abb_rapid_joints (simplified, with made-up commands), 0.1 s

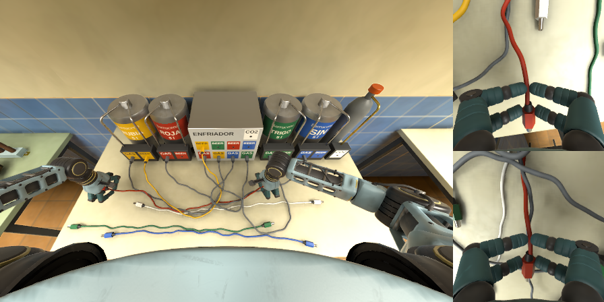R joints 36 46 -73 108 48 -78 42, 367 -173 52, 0 0 -100, 95 30 0, 2, tips 19 -8 109, 19 10 109, -19 15 108, -19 -15 108. L joints 25 82 -62 88 82 -53 -7, 350 511 59, 0 1 -100, -97 22 0, 2, tips 19 8 109, 19 -10 109, -19 -15 108, -19 15 108. Torso joints 868. Base. Head 0 56. Camera 121 1 716, 56 0 -83, 0 -100 0
T_ROB_R: MoveAbsJ [35.8,46.4,-72.6,107.5,48.4,-78.5,42.1], v10, fine, tool0;
T_ROB_R: g_MoveTo 1.7;
T_ROB_R: Set_thumb [18.7,-7.9,108.6];
T_ROB_R: Set_index [18.6,10.1,108.8];
T_ROB_R: Set_middle [-18.6,15.3,108.3];
T_ROB_R: Set_ring [-18.6,-15.2,107.8];
T_ROB_L: MoveAbsJ [25.0,82.2,-62.3,87.6,82.3,-52.9,-6.9], v10, fine, tool0;
T_ROB_L: g_MoveTo 1.6;
T_ROB_L: Set_thumb [18.6,8.2,108.9];
T_ROB_L: Set_index [18.6,-9.5,109.0];
T_ROB_L: Set_middle [-18.6,-15.0,108.1];
T_ROB_L: Set_ring [-18.6,15.5,108.2];
Set_torso [867.6];
Set_base [0.0,0.0,0.0];
Set_head [0.0,56.0];

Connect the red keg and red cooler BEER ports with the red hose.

T_ROB_R: MoveAbsJ [41.7,41.7,-73.8,103.5,50.9,-81.3,28.0], v300, fine, tool0;
T_ROB_R: g_MoveTo 0.0;
T_ROB_R: Set_thumb [18.7,-2.1,105.0];
T_ROB_R: Set_index [18.6,0.2,101.8];
T_ROB_R: Set_middle [-18.6,5.7,102.6];
T_ROB_R: Set_ring [-18.6,-7.7,103.3];
T_ROB_L: MoveAbsJ [29.8,77.6,-60.3,90.9,76.4,-60.1,-16.9], v300, fine, tool0;
T_ROB_L: g_MoveTo 0.0;
T_ROB_L: Set_thumb [18.6,2.3,105.1];
T_ROB_L: Set_index [18.6,0.9,102.3];
T_ROB_L: Set_middle [-18.6,-6.2,102.9];
T_ROB_L: Set_ring [-18.6,6.4,102.8];
